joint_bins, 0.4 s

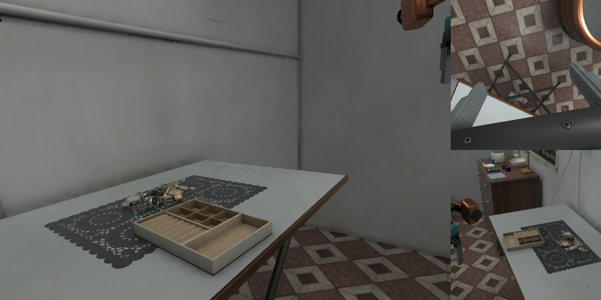R joints 92 -4 102 0 82 -92, 44 -553 264, 0 0 -100, 0 100 0, 110. Camera 600 -80 234, -13 -98 -17, -99 14 -5

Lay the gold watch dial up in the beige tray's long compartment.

124 130 128 130 125 135 241
